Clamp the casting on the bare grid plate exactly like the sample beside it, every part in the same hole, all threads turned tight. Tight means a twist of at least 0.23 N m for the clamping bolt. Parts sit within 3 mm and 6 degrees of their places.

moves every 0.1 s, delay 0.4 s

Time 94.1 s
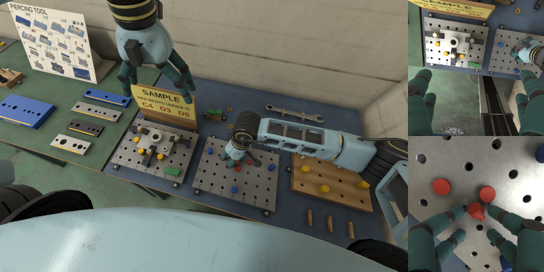C561 R532649308500600500421500438029t519477631i519523631m481523631r481477631e600580276 L479565314500600500599500486112t519566631i519434631m481434631r481566631e407526298

Rt500502499i500496499m500497499r500504498
Rt500504497i500491496m500496498r500505497
Ri500490495m500496498r500505497
Rt500508497i500488495m500493497r500507497
Rt500508498i500489496m500495498
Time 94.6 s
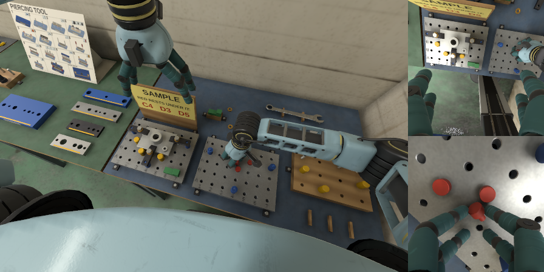C561 R532649308500600500421500438018t519484632i519518632m481515631r481486631e600580276 L479565314500600500599500486112t519566631i519434631m481434631r481566631e407526298

Rr500503499
Rm500499500
hold
hold
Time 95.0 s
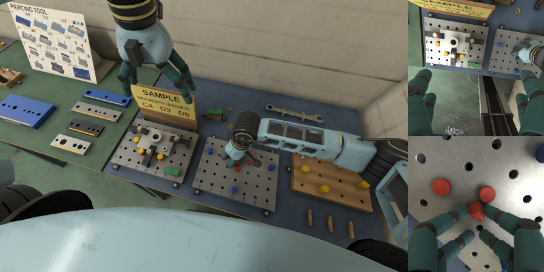C561 R532649308500600500421500438018t519483631i519517631m481511629r481491628e600580276 L479565314500600500599500486112t519566631i519434631m481434631r481566631e407526298

R500493499
R500487499
R499484498500496500500
R497484496500492500500
R494487495500487500500
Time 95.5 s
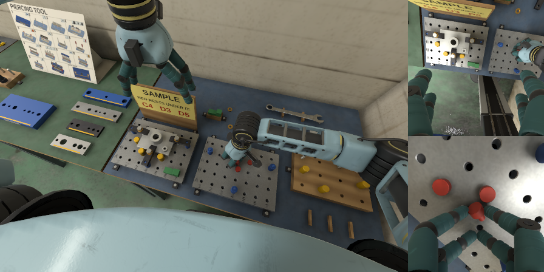C561 R532649308500600500421500438017t519484631i519517631m481509628r481493628e600580276 L479565314500600500599500486112t519566631i519434631m481434631r481566631e407526298

R492491494500483500500
R491495493500480500500e496494507
R491496492500479500500
R492497492500479500500
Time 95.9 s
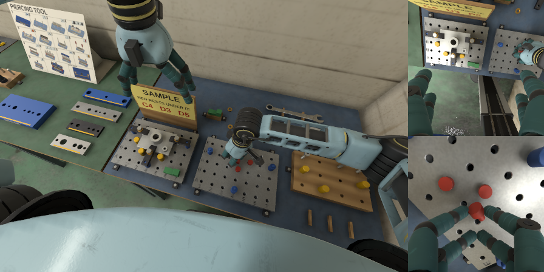C561 R531643308500600500425500433017t519484631i519517631m481509628r481493628e601579277 L479565314500600500599500486112t519566631i519434631m481434631r481566631e407526298

R492498491500479500500
R492499491500479500500
R492500491500479500500
R493500492500479500500
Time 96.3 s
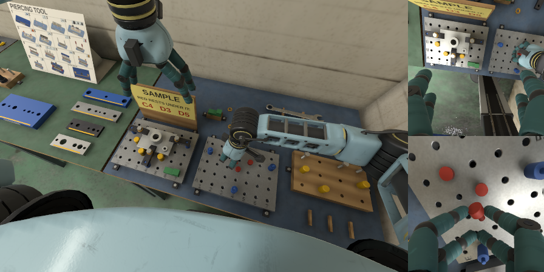C561 R528641305500600500444500417017t519484631i519517631m481509628r481493628e600576279 L479564314500600500599500486112t519566631i519434631m481434631r481566631e407526298

R493500492499479500500
R493500491500479500500
R493500491500479500500
R494501491500479500500
